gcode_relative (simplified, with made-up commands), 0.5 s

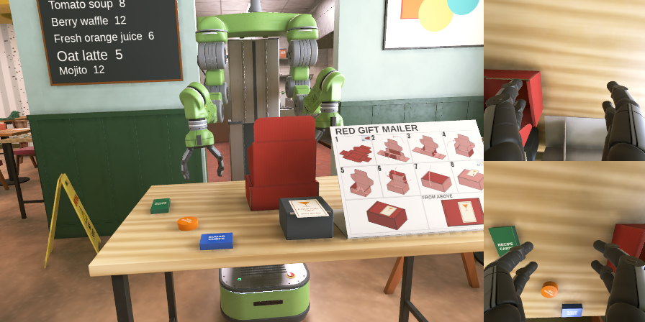R 483 -243 107, 0 5 -100, -5 100 5, 94, tips 18 -56 147, 18 53 147, -18 53 147, -18 -55 147. L 441 197 141, 1 -1 -100, -2 100 -1, 126, tips 18 74 147, 18 -74 147, -18 -74 147, -18 74 147. Base. Camera 1499 -174 368, -97 6 -22, 7 100 -4

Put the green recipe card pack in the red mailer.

T1 G91 G1 X18.6 Y-111.7 Z-14.5 A-1.7 B0.2 C2.1 S80.5
T1 M100 (thumb) 0.0 2.6 -0.8
T1 M100 (index) 0.0 0.2 0.0
T1 M100 (middle) 0.0 0.1 0.0
T1 M100 (ring) 0.0 0.6 0.0
T2 G91 G1 X-0.2 Y-0.4 Z0.2 A0.0 B0.0 C0.0 S125.6
